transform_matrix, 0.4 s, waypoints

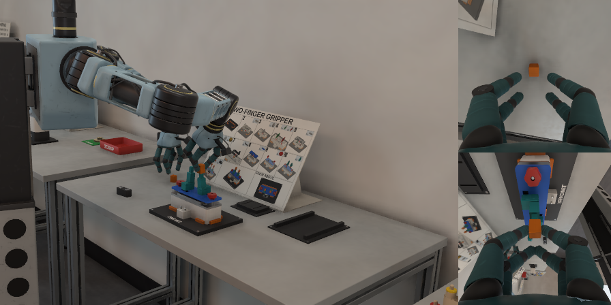R 387 -150 995, -9 49 -86, -95 -29 -6, 12, tips 19 -13 130, 19 15 130, -19 6 128, -19 -5 128. L 433 239 869, 0 0 -100, -82 -57 0, 38, tips 18 27 131, 19 -28 131, -19 -27 131, -19 27 131. Base. Camera -195 -1597 1422, 41 88 -25, 91 -42 4
right matrix: 0.285 -0.954 -0.093 0.387 -0.819 -0.293 0.494 -0.150 -0.499 -0.065 -0.864 0.995; gripper: 0.012; thumb: 0.019 -0.013 0.130; index: 0.019 0.015 0.130; middle: -0.019 0.006 0.128; ring: -0.019 -0.005 0.128
left matrix: 0.572 -0.820 -0.004 0.433 -0.820 -0.572 0.001 0.239 -0.003 0.002 -1.000 0.869; gripper: 0.038; thumb: 0.018 0.027 0.131; index: 0.019 -0.028 0.131; middle: -0.019 -0.027 0.131; ring: -0.019 0.027 0.131
base: 0.000 0.000 0.000

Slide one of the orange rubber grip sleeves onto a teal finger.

right matrix: 0.286 -0.954 -0.092 0.388 -0.819 -0.294 0.494 -0.150 -0.498 -0.066 -0.865 0.983; gripper: 0.000; thumb: 0.019 -0.002 0.126; index: 0.019 -0.003 0.122; middle: -0.019 -0.003 0.124; ring: -0.019 0.003 0.123
left matrix: 0.572 -0.820 -0.004 0.433 -0.820 -0.572 0.002 0.239 -0.003 0.002 -1.000 0.869
